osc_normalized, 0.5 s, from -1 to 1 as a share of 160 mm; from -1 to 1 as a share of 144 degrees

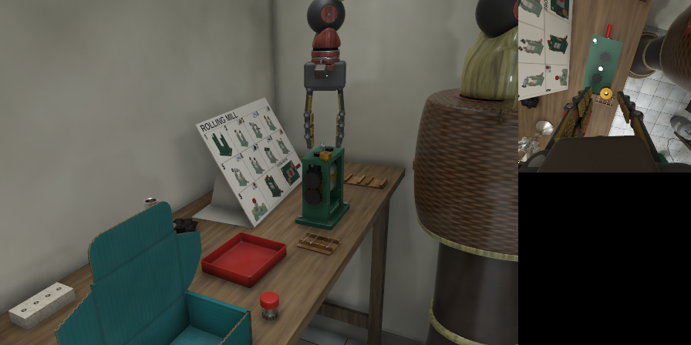R 373 227 230, 0 1 -100, -95 -31 0, 52. Camera -4 1128 490, 50 -80 -33, -85 -52 -5

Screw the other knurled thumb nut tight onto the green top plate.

[0.155, -0.479, 0.095, 0.028, -0.102, -0.097, 0.22]
